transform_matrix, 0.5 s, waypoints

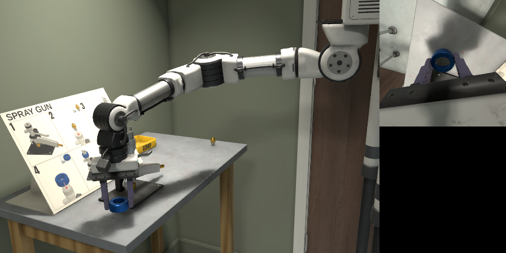R 748 352 846, -1 0 -100, 89 45 -1, 49. Base. Camera 273 1129 1284, 32 -91 -26, -94 -33 -3
matrix: -0.449 0.894 -0.007 0.748 0.894 0.449 0.001 0.352 0.004 -0.006 -1.000 0.846; gripper: 0.049
base: 0.000 0.000 0.000

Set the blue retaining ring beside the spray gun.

matrix: -0.379 0.925 -0.007 0.749 0.925 0.379 0.005 0.352 0.008 -0.005 -1.000 0.813; gripper: 0.068
